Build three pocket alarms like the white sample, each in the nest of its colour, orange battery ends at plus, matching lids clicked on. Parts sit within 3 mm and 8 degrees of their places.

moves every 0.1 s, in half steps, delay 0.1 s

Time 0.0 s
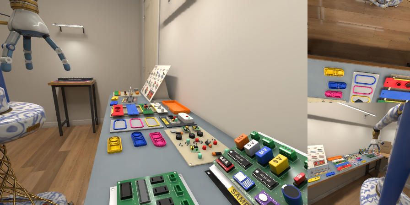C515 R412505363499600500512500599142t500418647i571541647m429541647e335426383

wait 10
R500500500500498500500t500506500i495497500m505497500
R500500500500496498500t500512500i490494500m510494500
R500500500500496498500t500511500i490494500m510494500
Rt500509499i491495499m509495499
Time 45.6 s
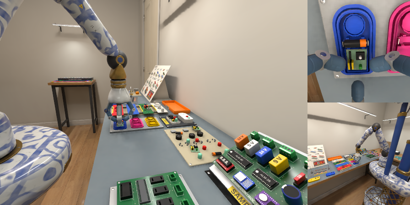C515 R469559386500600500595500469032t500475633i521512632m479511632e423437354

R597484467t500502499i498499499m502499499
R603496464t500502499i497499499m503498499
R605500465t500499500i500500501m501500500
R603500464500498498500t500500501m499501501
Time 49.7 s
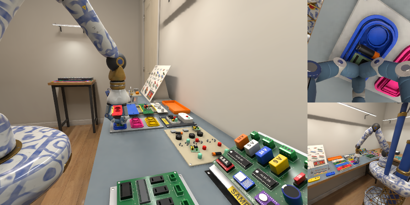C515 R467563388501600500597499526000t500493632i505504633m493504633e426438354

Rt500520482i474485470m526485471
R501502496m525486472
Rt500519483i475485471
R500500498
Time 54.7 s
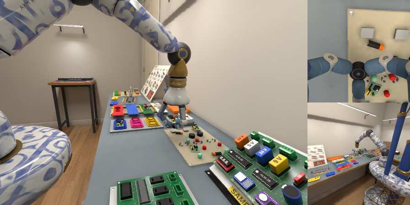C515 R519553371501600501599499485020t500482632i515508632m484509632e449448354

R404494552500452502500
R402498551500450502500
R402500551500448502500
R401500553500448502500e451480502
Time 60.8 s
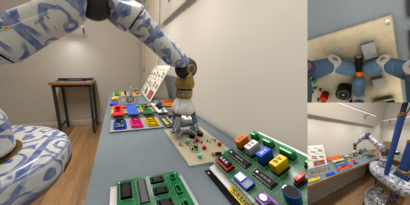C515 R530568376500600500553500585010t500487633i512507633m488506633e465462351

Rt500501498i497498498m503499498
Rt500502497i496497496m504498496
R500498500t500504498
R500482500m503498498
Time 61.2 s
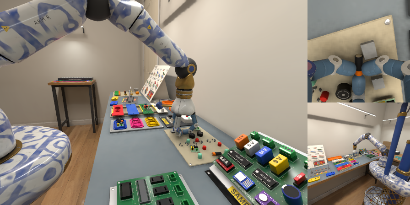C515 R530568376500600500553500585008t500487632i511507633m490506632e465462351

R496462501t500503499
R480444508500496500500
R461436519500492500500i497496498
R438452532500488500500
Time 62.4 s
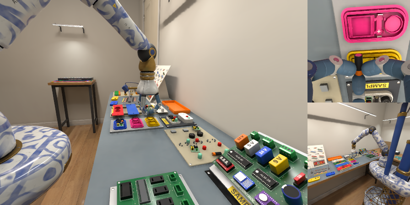C515 R492554396500600500530499595008t500488633i511507632m490506633e440443354

R466518517500494502500
R486516507
R495506503
hold
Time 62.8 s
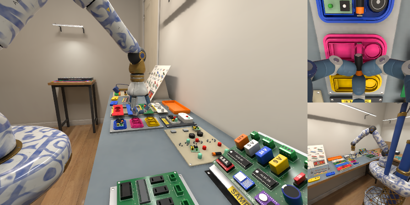C515 R485557400500600500526500597008t500488633i511507632m491505632e439443355

hold
R502520498500504500500
R502538498500506500500
R502536500
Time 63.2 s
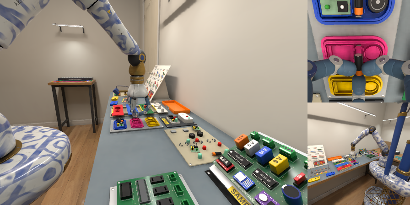C515 R485561400500600500528500596008t500488633i511507632m491505632e441445357

R500524500
R500512500m500499500
R502504500t500502499i498497499
R504500501t500501499i499499499m500500501
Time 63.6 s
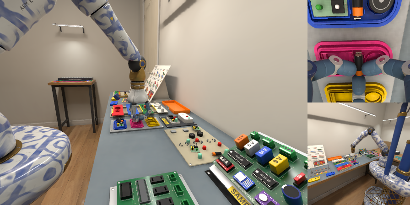C515 R485564400500600500529500596008t500488633i511507632m491505632e442447358

Rt500499500i501500500m500501500
Rt500498500i501501500m499501500
R502498500t500498500i502501500m497502500
R502480500t500497500i502502500e488494500
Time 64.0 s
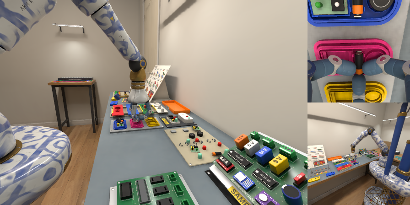C515 R486564400500600500528500596011t500486633i512507633m490506632e442447358

R507464495i502501500m497502500
R532458472t500497500m497502500
R562464447
R581480433t500499500
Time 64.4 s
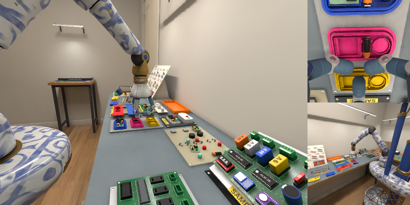C515 R493556395500600500528500596017t500483633i514508633m486508632e442444354

R589494426m499500501
R593500425
R592500423
R592498423498500498500
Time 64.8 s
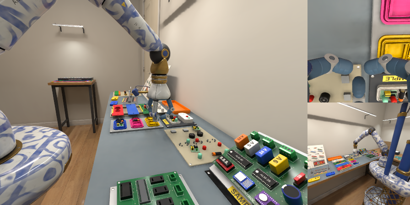C515 R512555379499600501528500596018t500483633i514508633m485508633e452447347

R592500423
R592500423
R591500425
R589502426
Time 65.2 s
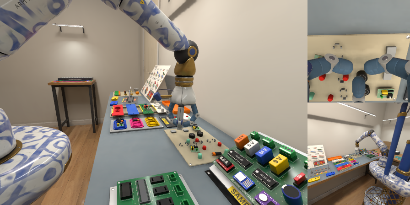C515 R532555362499600500528500596018t500483633i514508633m485508633e464454341

R579508433
R554518454
R530526475
R512520492
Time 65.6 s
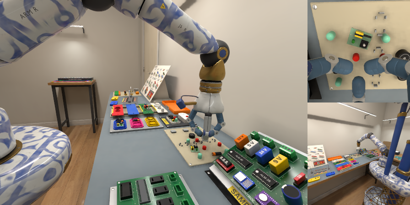C515 R545559352499600500528500596018t500483633i514508633m485508633e472463336

hold
hold
hold
R498516500
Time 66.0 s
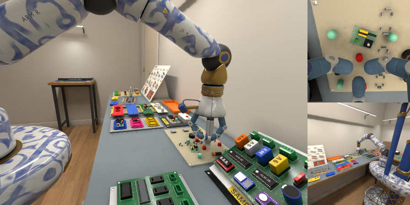C515 R545560351500600500529500596018t500483633i514508633m485508633e472463336

R498534500
R500536500
R500528500t500503500i498499500m503498500
R500516500t500505500i496497500m505497500
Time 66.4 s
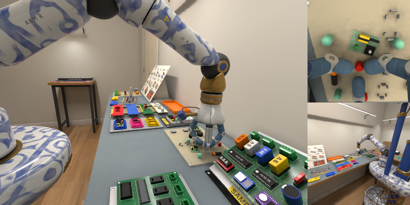C515 R545567351500600500529500596017t500483633i514508633m486508633e474466337

Rt500505500i496497500
Rt500505500i495497500m505497500
Rt500500499i499500499m501499499
Rt500502498i496498497m504498497
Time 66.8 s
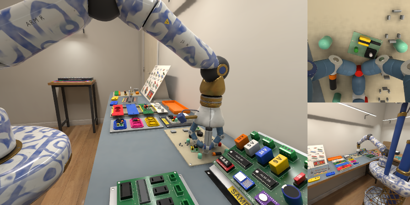C515 R545567351500600500529500596009t500488633i511506634m489506634e474466337

R500496500m504498496
R500480500
R496458501
R478434510500492500500
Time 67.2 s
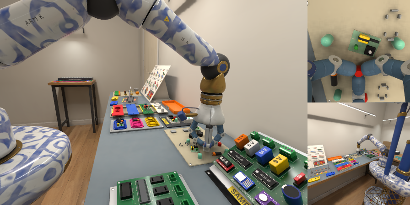C515 R545563351500600500529500596008t500487632i511506633m490506632e473464337

R454422523500482500500e451440508
R427438538500474500500
R406466550500470502500
R395486554500466502500
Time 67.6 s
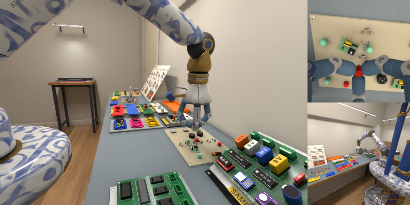C515 R530551359501600500511500599008t500487632i511506633m490506632e460450338

R393496555500464502500
R391498555498462502500
R391500555500460502500
R391500555500462502500
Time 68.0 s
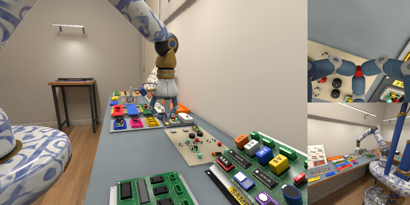C515 R507550371501600500483500598008t500487632i511506633m490506632e447441339

R393500555500462502500
R392500557500462502500
R393500555500464502500
R395502554500470502500
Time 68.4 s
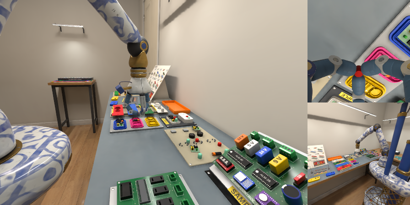C515 R483550383501600500456500590008t500487632i511506633m490506632e436435340

R404508548500474502500
R434522533502482502500
R465530519502490500500
R488520508500494500500m503499498
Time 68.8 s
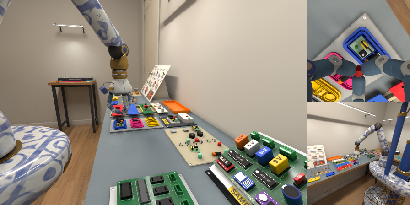C515 R468554390501600500444500583008t500487632i511506633m490506632e433435343

hold
R500500498
hold
R500504500
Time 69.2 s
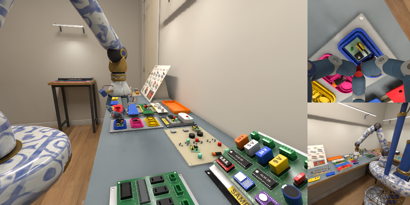C515 R468555391500600500442500582008t500488632i511506633m490506632e433435344

R500520500
R500538498
R502538500
R502526500i498498498m502499499
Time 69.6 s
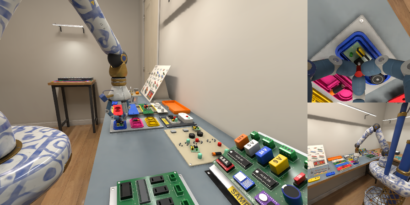C515 R468561390500600500443500582008t500488632i511506633m490506632e436438347

R500512500t500501500i499499500m501500500
Rt500499500i501500500m499500500
Rt500498500i501501500m499501500
Rt500498500i502501500m498501500
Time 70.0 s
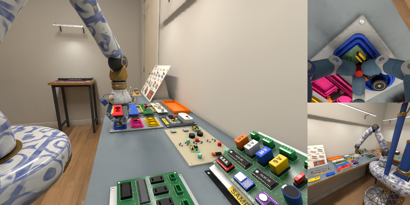C515 R468563391500600500443500582011t500486633i512506633m489506633e437438347

Rt500498500i502501500
Rm498501500
Ri501501500
R500496498
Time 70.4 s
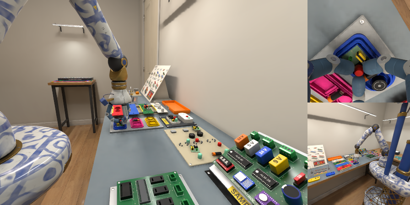C515 R468563390500600500443500582015t500485633i514507633m487507633e437438347

R502478498500502500500
R509458494500504500500t500499500i501501500m499501500
R541458470500510500500
R575468444500518500500t500499500m499501500
